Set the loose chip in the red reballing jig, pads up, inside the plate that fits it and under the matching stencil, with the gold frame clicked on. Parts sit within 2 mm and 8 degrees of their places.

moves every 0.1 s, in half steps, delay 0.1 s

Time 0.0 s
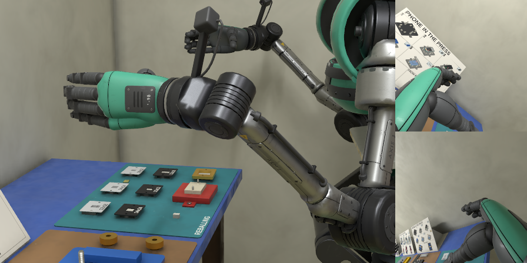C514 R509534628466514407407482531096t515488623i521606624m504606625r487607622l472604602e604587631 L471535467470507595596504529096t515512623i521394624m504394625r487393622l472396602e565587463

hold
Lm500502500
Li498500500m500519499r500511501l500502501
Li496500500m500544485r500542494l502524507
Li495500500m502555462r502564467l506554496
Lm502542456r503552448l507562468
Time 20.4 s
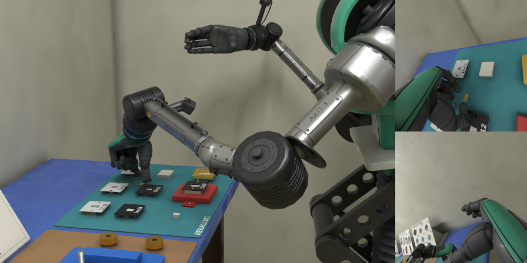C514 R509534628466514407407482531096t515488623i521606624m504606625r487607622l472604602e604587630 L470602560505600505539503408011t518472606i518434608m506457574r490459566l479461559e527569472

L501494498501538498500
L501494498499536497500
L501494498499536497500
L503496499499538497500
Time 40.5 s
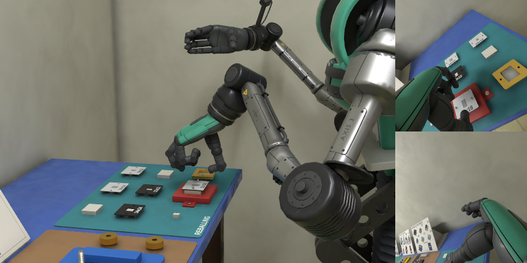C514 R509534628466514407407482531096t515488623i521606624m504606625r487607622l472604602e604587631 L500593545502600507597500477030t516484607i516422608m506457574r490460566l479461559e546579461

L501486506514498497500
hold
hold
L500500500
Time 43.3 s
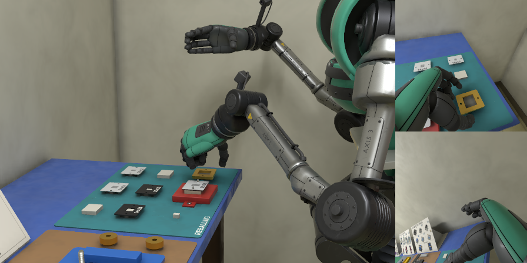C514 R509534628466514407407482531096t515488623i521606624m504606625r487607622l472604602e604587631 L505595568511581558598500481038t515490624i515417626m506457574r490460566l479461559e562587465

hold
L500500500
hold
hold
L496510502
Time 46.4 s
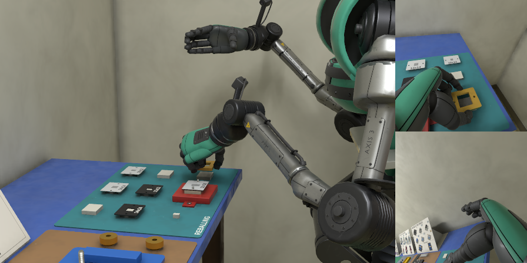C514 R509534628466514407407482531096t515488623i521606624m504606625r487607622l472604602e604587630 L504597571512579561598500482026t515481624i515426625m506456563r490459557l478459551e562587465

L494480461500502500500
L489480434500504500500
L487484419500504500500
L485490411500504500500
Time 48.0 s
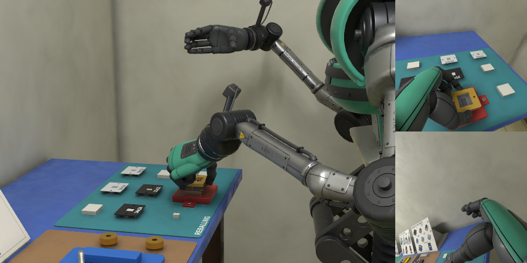C514 R509534628466514407407482531096t515488623i521606624m504606625r487607622l472604602e604587630 L499597541515578560597499477026t514481624i515425625m506455563r490457556l478458551e567571439

hold
L500500500
hold
Lt502491499i501509499
Lt500497500i500503500
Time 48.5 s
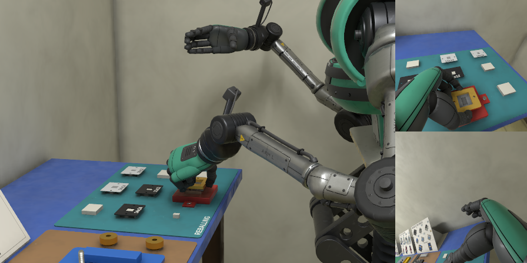C514 R509534628466514407407482531096t515488623i521606624m504606625r487607622l472604602e604587630 L499597541515578560597499477026t514481624i515425625m506455563r490457556l478458551e567571439

Lt500501500i500499500
Li500499500
Lt500502500i500498500
Lt500502500i500498500
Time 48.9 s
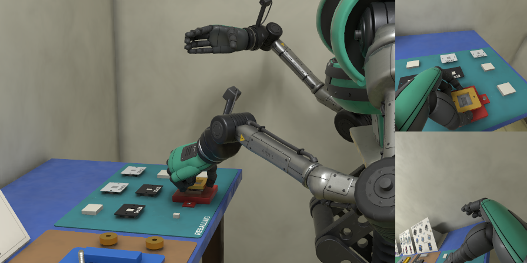C514 R509534628466514407407482531096t515488623i521606624m504606625r487607622l472604602e604587630 L499597541515578560597499477029t515483624i515424625m506455563r490457556l478458551e567571439

Lt500502500i500498500
Lm500501503r500501502l500501501
L500498500i500499500m500501507r500503503l501502505
L500490500m500502508r500502506l500501504
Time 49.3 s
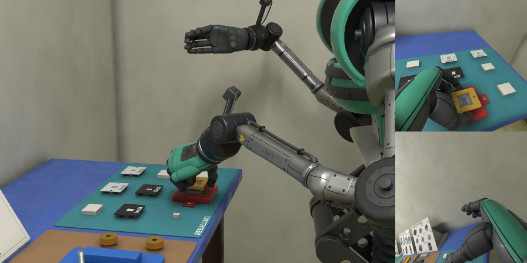C514 R509534628466514407407482531096t515488623i521606624m504606625r487607622l472604602e604587630 L499597541515578560597499477031t514485624i515421625m506456566r490458558l478459552e567571439

L500480500t500497500i500503500m500501508r500501509l501502508
L499480502499500502500t500491500i500509500m500500505r500500507
L499484502i500509500
L499492502499502502500t501491499i501509499m500499500r499500500l501500500
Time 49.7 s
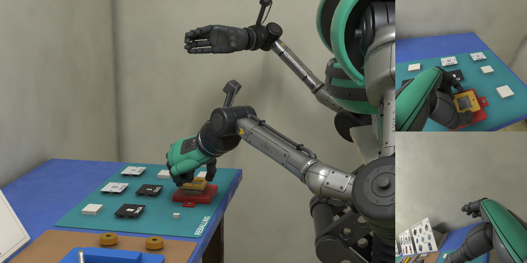C514 R509534628466514407407482531096t515488623i521606624m504606625r487607622l472604602e604587630 L499593541514579560597499478021t514478624i515428626m506457574r490460566l479461560e566571439

Lt501500500i500502500m500500501r500501500l500499500
Lt500498500i500503500r500501500l500499500
Li500503500m500500501r500500501l500500501
Lt500497500i500505500r500499500
Lt500496500l500501500
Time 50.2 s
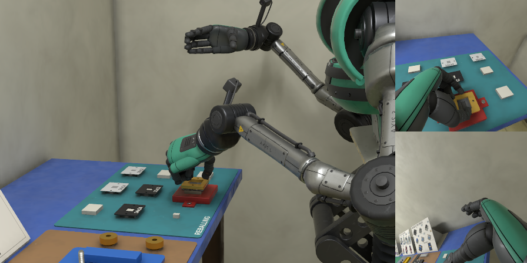C514 R509534628466514407407482531096t515488623i521606624m504606625r487607622l472604602e604587630 L499593542514579560597500477015t515475624i515433625m506457574r490460566l479461560e566571439

Lt500496500
Lt501494499i501507498m500500499r500500499l500500499
Lt501488497i502513496m500500497r500500497l501500497
Lt500501500i500501500m499500500r500501500l501500500
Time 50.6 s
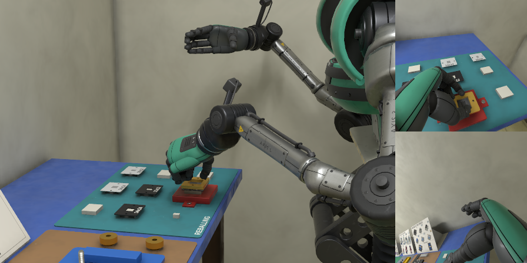C514 R509534628466514407407482531096t515488623i521606624m504606625r487607622l472604602e604587630 L499593541514579560597500477007t515470624i516439624m506456574r490460566l478461559e566571439

Lt500498500i500501500m500500499r500500499l501500500
Lt499506502i498491502m500500502r500500502l500500501
Ll500500501
Li499495501
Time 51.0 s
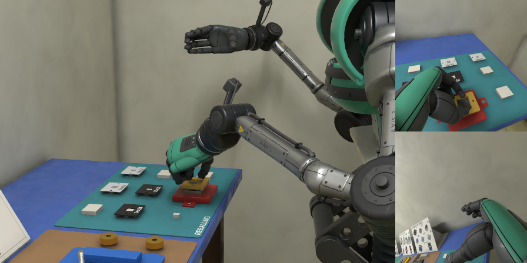C514 R509534628466514407407482531096t515488623i521606624m504606625r487607622l472604602e604587630 L499593541514579559597500477006t515469624i516439624m506456574r490460565l479461559e566571439

L500500500
L500508500
L500516500
L500520500
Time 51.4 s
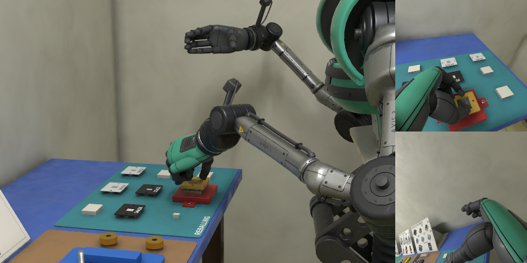C514 R509534628466514407407482531096t515488623i521606624m504606625r487607622l472604602e604587630 L499594542514579560597500477009t515471624i515436625m506456575r490460566l479461560e566571439

L503524499
L502524501
L502524501
L501524503t497500500
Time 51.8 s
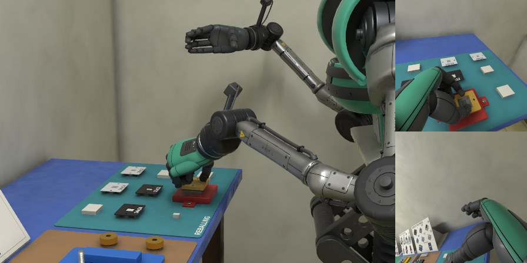C514 R510534628466514407407482531096t515488623i521606624m504606625r487607622l472604602e604586630 L499595541514579560597501477009t517471624i516436625m506456575r490460566l479461560e567571439

Lt496500500i498499501
L503526502498498499500i498498501
Lt497499500i499499500m500500499r500500499l500500499
Lt498498500i499500500
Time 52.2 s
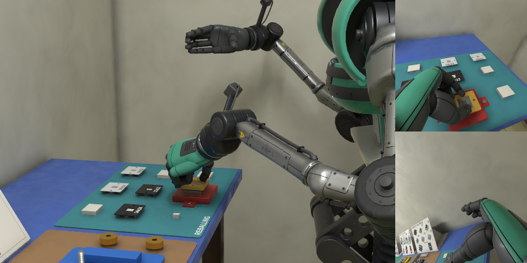C514 R510534628466514407407482531096t515488623i521606624m504606625r487607622l472604602e604587630 L499595541513578561597502477009t517471624i516437625m506456574r490460566l479461560e567571439

L501526503m500500498
Lr500500499
hold
L497500501500500500500l500499499
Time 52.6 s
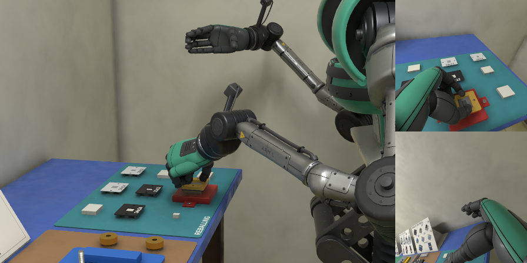C514 R510534628466514407407482531096t515488623i521606624m504606625r487607622l472604602e604587630 L498595541513578561597502477009t518471624i516437625m506456573r490460565l479461559e567571439

L500496500497500498500t497502500i499496500
L502494501497498498500t498502500i499497500m500500501r500500501l501500500
L506494501t499508500i500491500m500500502l501500501
Lt500513500i500487500
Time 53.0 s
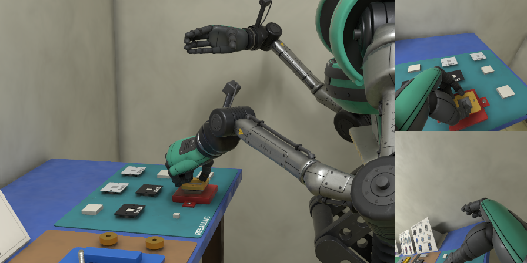C514 R509534628466514407407482531096t515488623i521606624m504606625r487607622l472604602e604587631 L499594541514579560597500477013t515473624i515433625m506456574r490460565l479461559e566571439

L500498500t500513500i500486500r500500501l500500501
hold
Li500496500
Lt500502500
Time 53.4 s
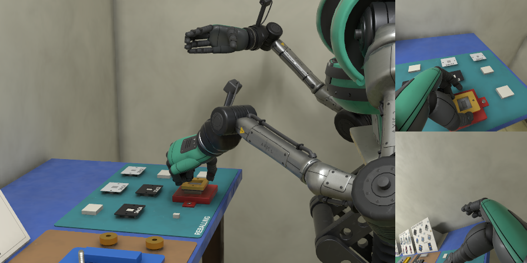C514 R509534628466514407407482531096t515488623i521606624m504606625r487607622l472604602e604587631 L499594541514579560597500477033t515486624i515420625m506456574r490460566l479461560e566571439

hold
L500502500
L500510500
L500518500
L500520500
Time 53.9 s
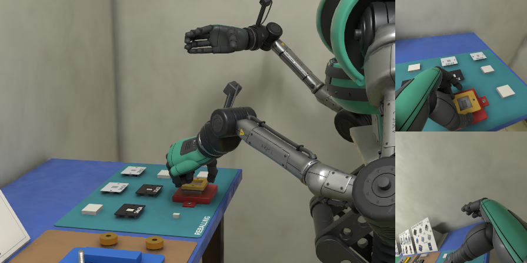C514 R509534628466514407407482531096t515488623i521606624m504606625r487607622l472604602e604587630 L499596541514579560597500477034t515487624i515420625m506456574r490460566l479461560e567571439

L503516499
L501508498
L500502500
hold
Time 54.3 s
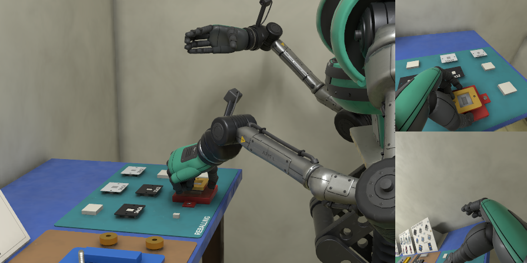C514 R509534628466514407407482531096t515488623i521606624m504606625r487607622l472604602e604587630 L499598541514579560597500477034t515487624i515420625m506456574r490460566l479461560e568572439

L500500500
Lt500497500i500503500
Lt500494500i500505500
hold
Lt500496500i500505500
Lt500501500i500505500
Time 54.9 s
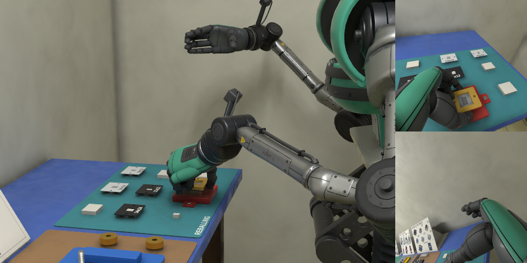C514 R509534628466514407407482531096t515488623i521606624m504606625r487607622l472604602e604587630 L499598541514579560597500477028t515483625i515424625m506456574r490460566l479461560e568572439

Lt500493499i500507499m500500499r500500499l500500499
Lt501485497i501513497m500500497r500500497l500500497
Lt501478495i502519495l501500497
Li502518496m500500497r500500497
L500498500t501478496i502520496m500500497r500500497l501499497
L500496500m500500497
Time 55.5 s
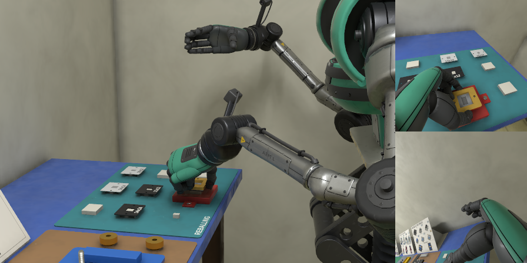C514 R509534628466514407407482531096t515488623i521606624m504606625r487607622l472604602e604587630 L499598541514579560597500477025t515482624i515426625m506456571r490460563l479461557e568572439

L498494499t502479496m500500497r500500497
Li503520495m500500497r500500497l500500498
Lt502480496i503518496m500500497l500500498
Lt502482496i503517496m500500497r500499497l500500498
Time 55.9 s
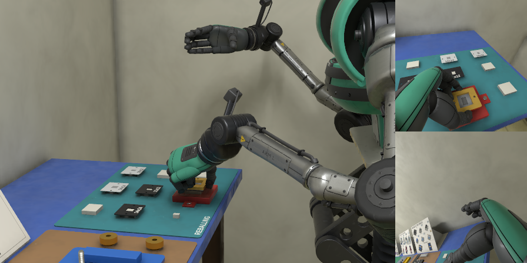C514 R509534628466514407407482531096t515488623i521606624m504606625r487607622l472604602e604587630 L499598541514579560597500477025t514482624i514427625m506456567r490460559l479460554e568572439

Li503516496m500500497l500499498
L500496500t502483497
Lt501487498i501512498
L500498500t500495500i500504500m500500501l500500501
L500500500t500501500i500499500r500500501l500501501
Lt500501500i500498500
Lt500502500i500498500
Lt500502500i500497500
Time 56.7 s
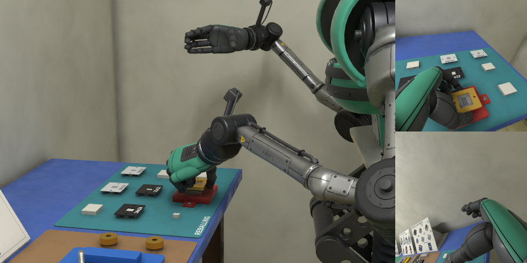C514 R509534628466514407407482531096t515488623i521606624m504606625r487607622l472604602e604587630 L499598541514579560597500477029t514485625i515424626m506456565r491459558l478460552e568572439

Lt500505500i500494500m500500502r500500502l501500501
Lt501503500m500500505r500500503l500500503
Lm500500506l500501503
Lm500500506
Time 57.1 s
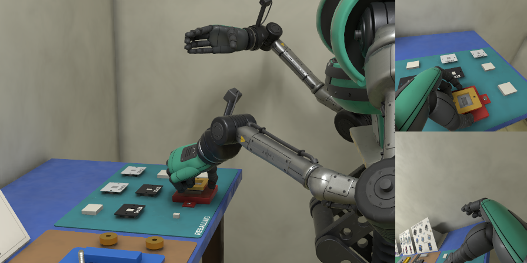C514 R509534628466514407407482531096t515488623i521606624m504606625r487607622l472604602e604587630 L499598541514579560597500477035t515488625i515419626m506456568r491459560l478460554e568572439

L500498500m500500504r500500502l500500502
L500486500m500500503l501500502
L500472500t500502500i500497500r500500502
L499454497r500500502l500500502
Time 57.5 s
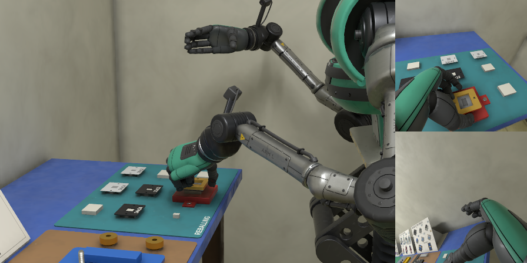C514 R509534628466514407407482531096t515488623i521606624m504606625r487607622l472604602e604587630 L499595541514579560597500477036t515489625i515418626m506456574r491459562l479461557e567571439

L493444493l500500502
L476444478r499500502
L461450461r499500502l500500501
L451458450
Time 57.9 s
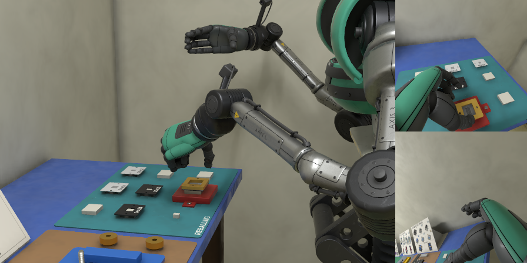C514 R509534628466514407407482531096t515488623i521606624m504606625r487607622l472604602e604587630 L495585538514579560597500478039t515490625i515416626m506456574r490459564l479461559e563569437

L449466449r500500501
L456472458
L465478469
L483490482
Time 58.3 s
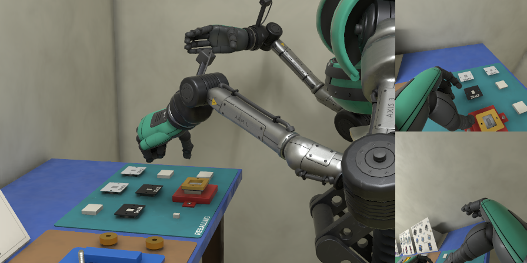C514 R509534628466514407407482531096t515488623i521606624m504606625r487607622l472604602e604587630 L484578528514579560597500477039t515490625i515416626m506456574r490460566l478461559e559561433

L494496494
hold
hold
hold
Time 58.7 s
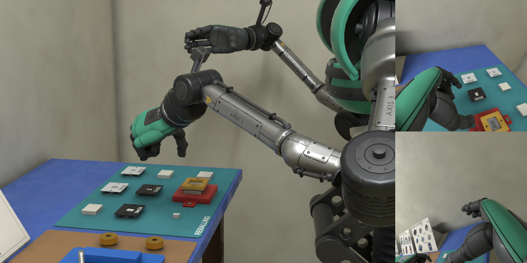C514 R509534628466514407407482531096t515488623i521606624m504606625r487607622l472604602e604587630 L484577527514579560597500477039t515490625i515416626m506456574r490460566l478461559e559561433

hold
hold
hold
hold
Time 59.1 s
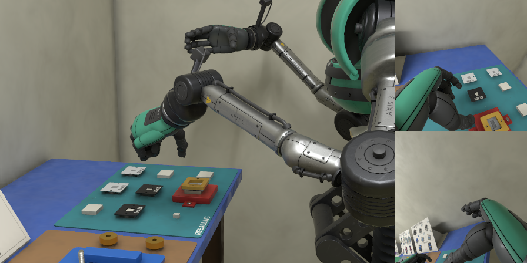C514 R509534628466514407407482531096t515488623i521606624m504606625r487607622l472604602e604587630 L484577527514579560597500477039t515490625i515416626m506456574r490460566l478461559e559561433

hold
hold
hold
hold
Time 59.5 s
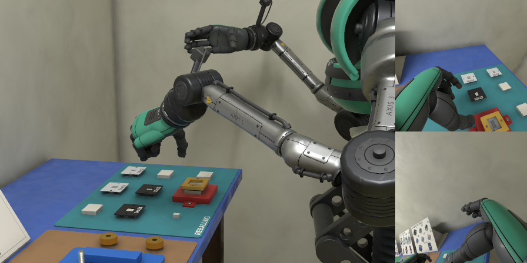C514 R509534628466514407407482531096t515488623i521606624m504606625r487607622l472604602e604587630 L484577527514579560597500477039t515490625i515416626m506456574r490460566l478461559e559561433

done
